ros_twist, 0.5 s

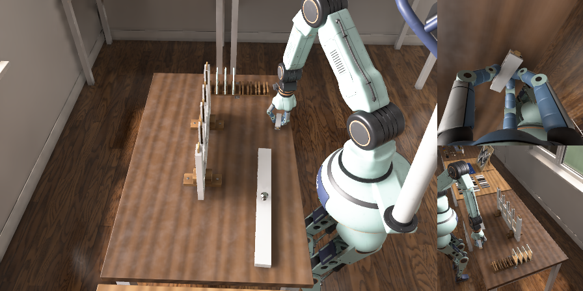R 189 -366 28, 0 -1 -100, -99 16 -1, 13, tips 0 -26 147, 7 5 146, -7 5 147. Base. Camera 414 805 1097, 2 -69 -72, -100 -3 0

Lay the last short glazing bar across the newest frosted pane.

twist: {linear: {x: 0.027, y: -0.005, z: 0.070}, angular: {x: -0.34, y: 0.00, z: 0.65}}
gripper: {position: 0.000}
thumb: {thumb_x: 0.000, thumb_y: 0.000, thumb_z: 0.000}
index: {index_x: 0.000, index_y: 0.000, index_z: 0.000}
middle: {middle_x: 0.000, middle_y: 0.000, middle_z: 0.000}
cmd_vel: {linear: {x: 0.000, y: 0.000}, angular: {z: 0.000}}
